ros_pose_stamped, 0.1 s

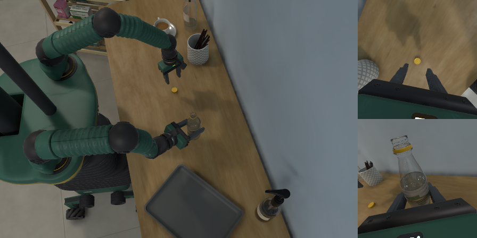R 600 -35 888, 75 52 -42, 57 -82 0, 57. L 516 234 875, 0 0 -100, -87 -49 0, 55. Camera 546 -618 2172, -1 44 -90, 99 -9 -6
right_pose: {position: {x: 0.6000, y: -0.0349, z: 0.8882}, orientation: {x: -0.804, y: -0.250, z: -0.515, w: 0.161}}
right_gripper: {position: 0.0569}
left_pose: {position: {x: 0.5162, y: 0.2341, z: 0.8747}, orientation: {x: 0.862, y: -0.507, z: 0.001, w: 0.001}}
left_gripper: {position: 0.0545}

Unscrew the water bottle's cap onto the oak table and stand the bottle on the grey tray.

right_pose: {position: {x: 0.5958, y: -0.0905, z: 0.8885}, orientation: {x: -0.808, y: -0.229, z: -0.522, w: 0.146}}
right_gripper: {position: 0.0527}
left_pose: {position: {x: 0.5159, y: 0.2340, z: 0.8749}, orientation: {x: 0.862, y: -0.507, z: 0.001, w: 0.000}}
